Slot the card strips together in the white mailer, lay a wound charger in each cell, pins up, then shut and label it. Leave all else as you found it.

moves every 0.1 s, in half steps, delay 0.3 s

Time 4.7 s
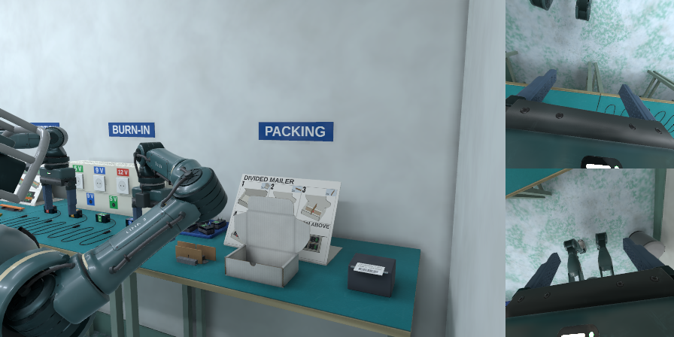C508 R433580477499600500585501447110e473538414 L356571508500600501416500554110e284521485

hold
R500496500 L500496500
R500488500e500488500 L500488500e500488500
R500476500e500474500 L500476500e500474500
R500464500e500462500 L500464500e500462500
R500452500e498456500 L500452500e500456500
R500446500e498452500 L500446500e502454498
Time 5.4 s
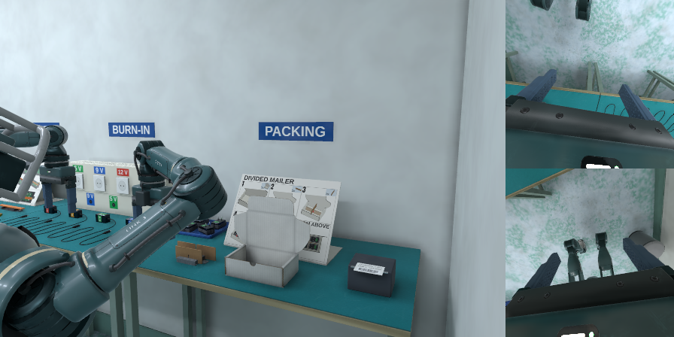C508 R433578477499600500585501447110e473535414 L356568508500600500416500554110e284519485

R500448500e498454500 L500448500e502454498
R500456500e500458500 L500454500e500456500
R500458500e500458500 L500456500e500456500
R500460500e500458500 L500462500e500458500
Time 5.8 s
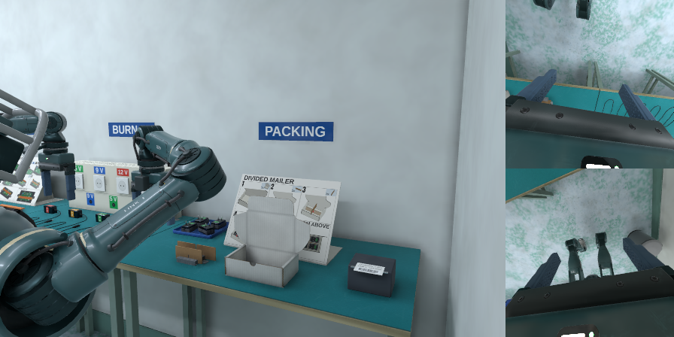C508 R433567477499600500585501447110e473526414 L356557508500600501416500554110e285509484

R500458500e500458500 L500460500e500458500
R500458500e500458500 L500458500e500458500
R500458500e500458500 L500458500e500458500
R500458500e500458500 L500458500e500458500
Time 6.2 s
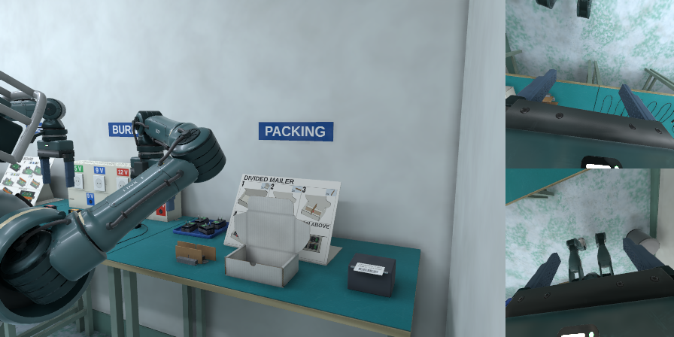C508 R433558477499600500585501447110e473517414 L356549508500600501416500554110e285500484

R500460500e500458500 L500460500e500458500
R500460500e500460500 L500460500e500458500
R500460500e500458500 L500460500e500458500
R500458500e500458500 L500458500e500458500
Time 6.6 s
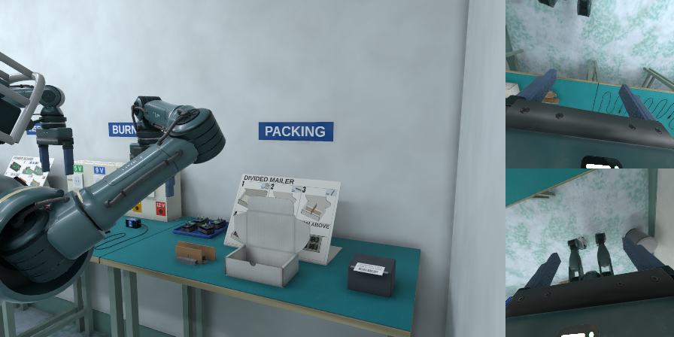C508 R433549477499600500585501447110e473508414 L356540508500600501416500554110e285492484

R500460500e500458500 L500460500e500458502
R500466500e502460500 L500466500e498460504
R500480500e504472500 L500480500e498470504
L500492500
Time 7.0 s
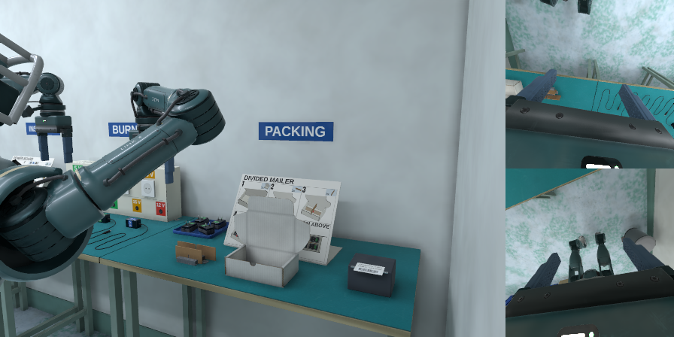C508 R433540477499600500585501447110e473499414 L356531508500600501416500554110e285483484

hold
hold
hold
hold
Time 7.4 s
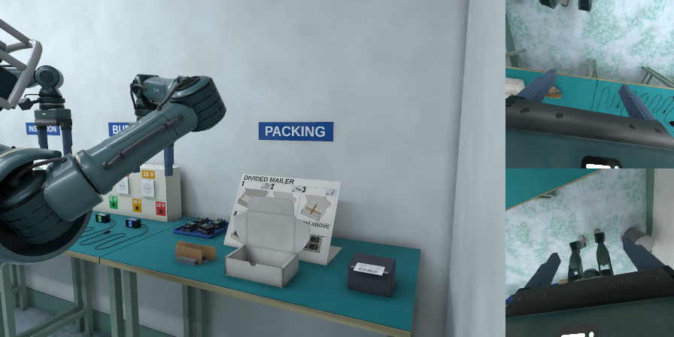C508 R433538477499600500585500447110e473496414 L356529508500600500416500554110e284479485

hold
L500498502
L498498506504498498500
L496498512506498496500
L494498520510498494500e488500490
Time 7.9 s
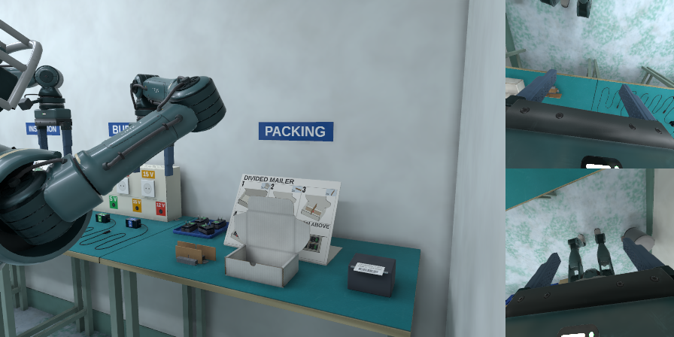C508 R433538477499600500585501447110e473496414 L356528508500600501416500554110e284479485

L492498526514496494500e484500486
L488494532518494492500e480502482
L486492538520494490500e476504480
L484490546522494488500e472506478
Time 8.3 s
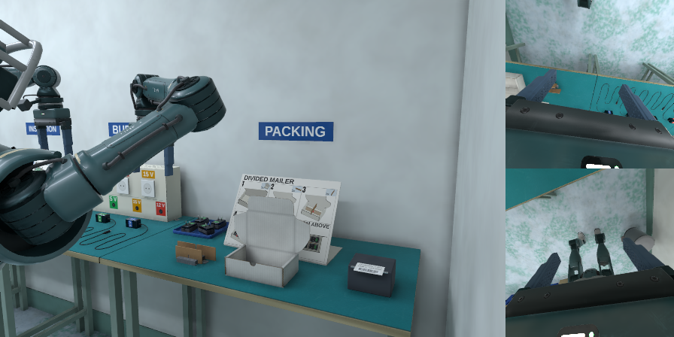C508 R433538477499600500585501447110e473496414 L355528512504600508415499552110e282479483

L480488550526496486500e468508476
L476484554530496484500e462512474
L474480556532496484500e462514472
L472476558534496484500e460518472
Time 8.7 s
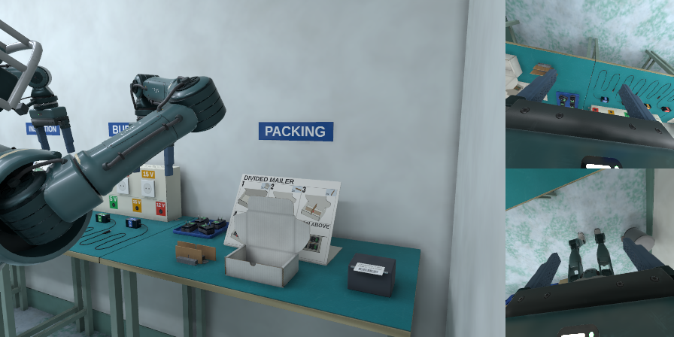C508 R433538477499600500585501447110e473496414 L352526521512597523412499548110e276481479

L470472558536498484500e460522470
L468468558540500482500e458526468
L466466556542500482500e456532470
L468462552542502482500e456536472
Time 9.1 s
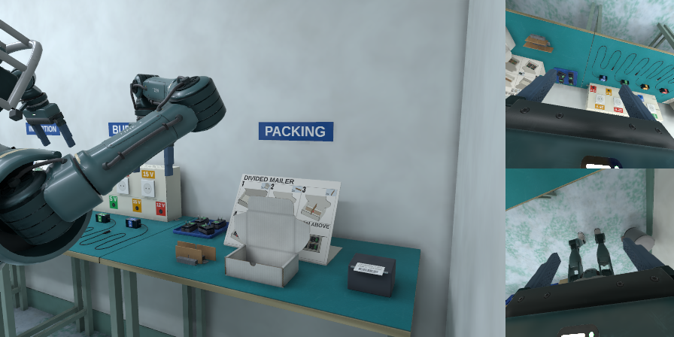C508 R433538477499600500585501447110e473496414 L346521533522586545411499546110e268484473

L472462548542506484500e458540474
L476458542546510484500e458546476
L480456536548512486500e460550480
L488454528550516486500e462554484
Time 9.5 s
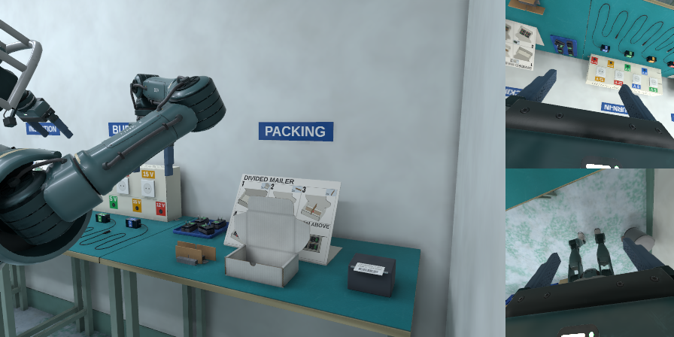C508 R433538477499600500585501447110e473496414 L339514544534565568412496548110e258492468

L498452522554520488500e466562494
L510450514558526490500e470566502
L522452506562530494500e478566512
L536458496562532498500e484562520
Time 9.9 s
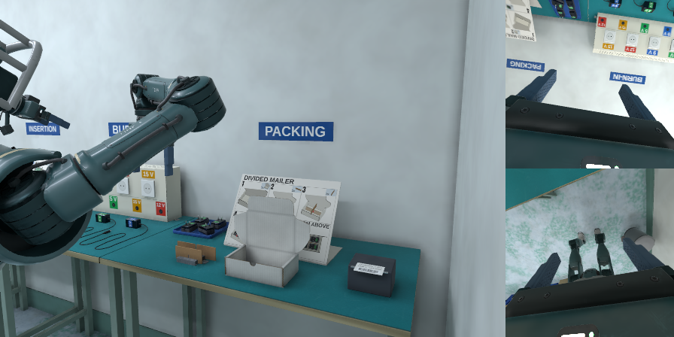C508 R433538477499600500585501447110e473496414 L337504550549534581418487555110e250504465

L548466484562534502500e492560530
L556476472560536506500e498556536
L564486460560538510500e502552540
L570500448560538512500e508544542
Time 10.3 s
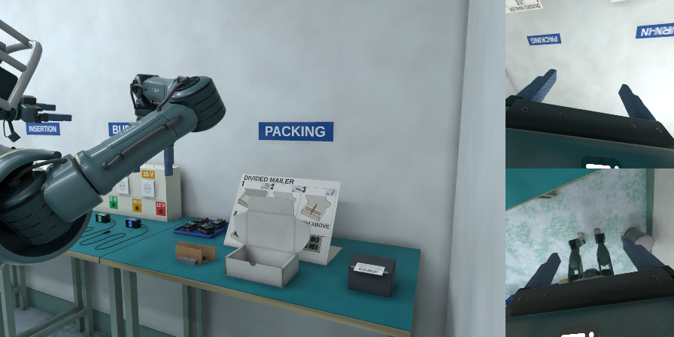C508 R433538477499600500585501447110e473496414 L344496549568498574431462562110e247517469

L576516435560540516500
L581532421560544520500
L581546411560548522500
L575560406556548526500
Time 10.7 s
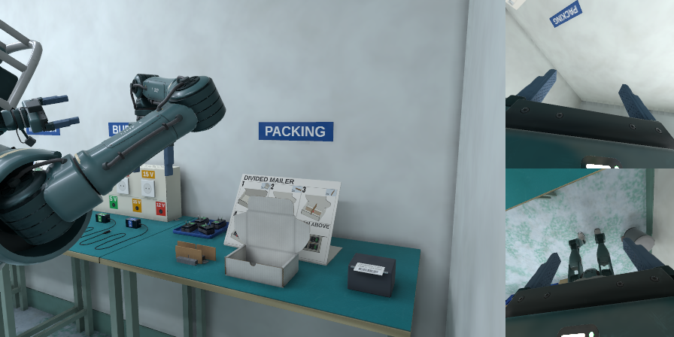C508 R433538477499600500585501447110e473496414 L358496538586478545453432556110e248526477

L569576400556548528500
L563594396556550530500
L553606398556550532500e530530548
Re500496500 L539616404556550536500e532518544
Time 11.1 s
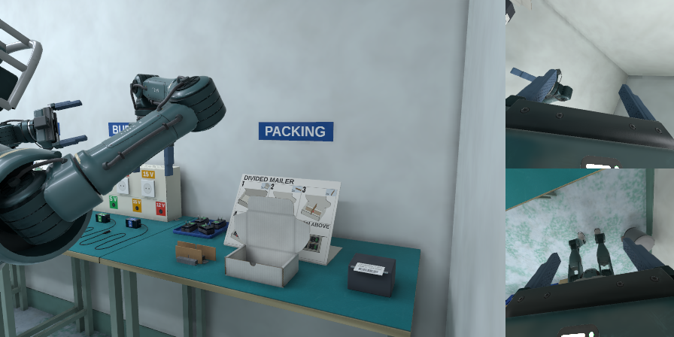C508 R433538477499600500585501447110e473496414 L373508518599484504483407533110e252532486

L525620412554548536500e532510542
Re498500500 L513630420556550540500e536506542
L500632436554548540500e536504542
L488628452552544540500e538500538
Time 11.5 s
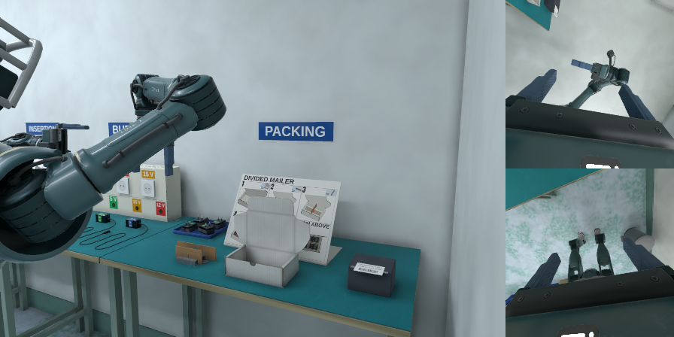C508 R433538477499600500585500447110e473495414 L381531498594512467511401494110e259537495

L480622466550540538500e534496534
L472614482548538538500e534494532
L466604496546536538500e534494530
L462594508544532538500e534494528
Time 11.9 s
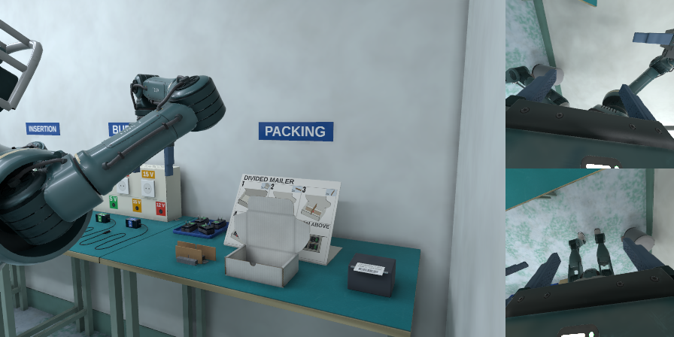C508 R433538477499600500585500447110e473495414 L379558487571551452528417452110e266537502

L460584518544530536500e532490522
L460572526542528534500e530490522
L462558532538524530500e530488518
L466548536536520528500e524486516
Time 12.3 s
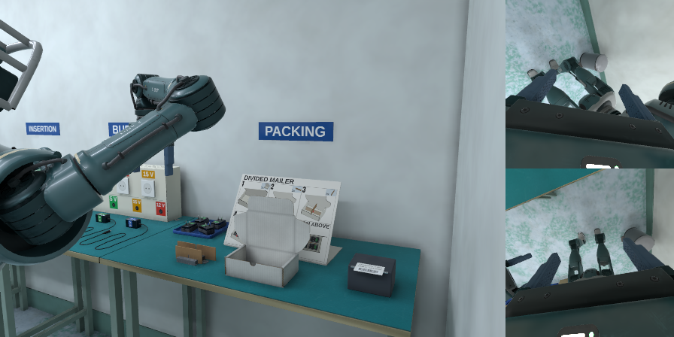C508 R433538477499600500585500447110e473495414 L371578488542581459530445422110e273536508

L466540536534518526500
L470530536530516524500
L474522536528514522500
L478518532524510518500
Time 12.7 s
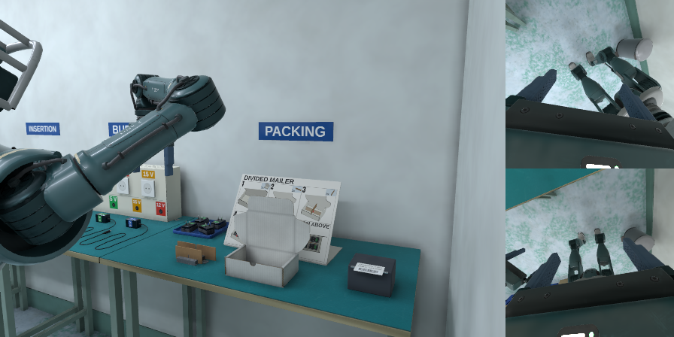C508 R433538477499600500585500447110e473496414 L363588496519596478525473407110e278533511

L482512526520508516500e514488508
L486508522514506512500e514490506
L490504518512506510500e510492506
L492504510508504506500e502494502
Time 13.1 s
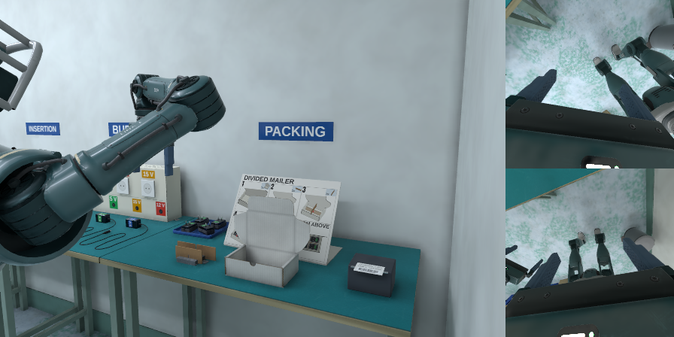C508 R433538477499600500585501447110e473495414 L359592503505600494519493402110e282532513

L496502504e504498500
hold
hold
hold
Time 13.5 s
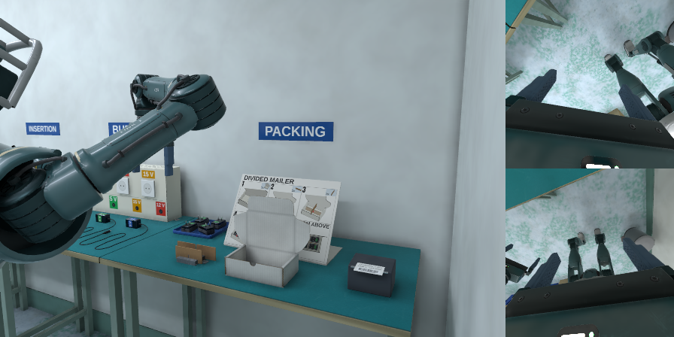C508 R433538477499600500585500447110e473496414 L357593505500600500516500401110e283531513

hold
B505503493
B514507482
B526513468
B536517456
B544521445
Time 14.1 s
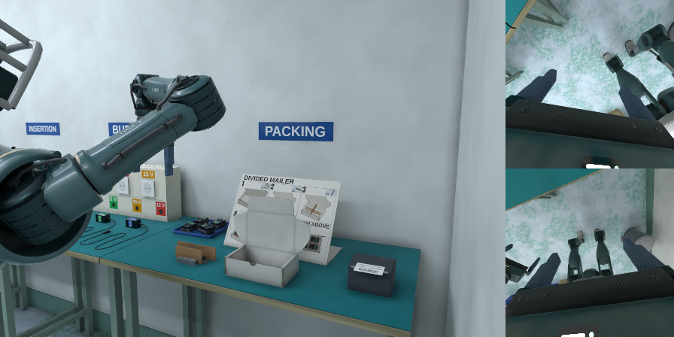C508 R434538476499600500584501446110e474495414 L358593506500600500515500401110e286531518

B551524435
B557527427
B561527424
B562528423
